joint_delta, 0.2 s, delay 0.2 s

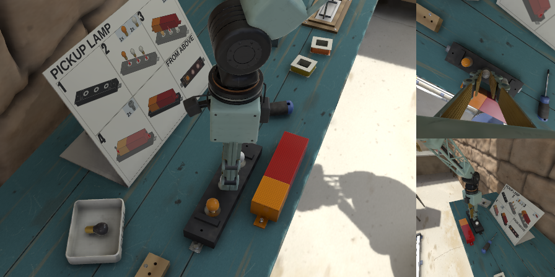R joints -33 62 76 0 42 10, 821 518 63, 0 0 -100, 40 -92 0, 24. Torso joints 243. Camera 623 1046 801, 28 -60 -75, -90 -43 0

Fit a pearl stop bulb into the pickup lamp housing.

R498502499497498750495
